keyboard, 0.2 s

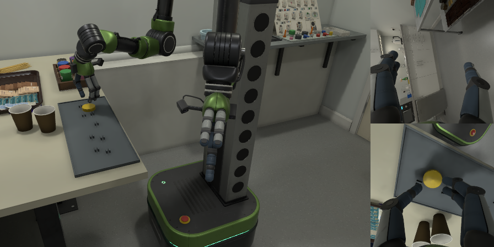R -354 495 1059, 0 100 1, 80 0 -61, 39, tips 0 -29 146, 12 28 146, -12 28 146. L 58 354 486, -14 46 -88, 7 89 45, 126, tips 0 75 145, 12 -74 147, -12 -74 147. Base. Camera 1306, 1 50 87, 100 -3 0

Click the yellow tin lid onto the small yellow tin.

R> f7
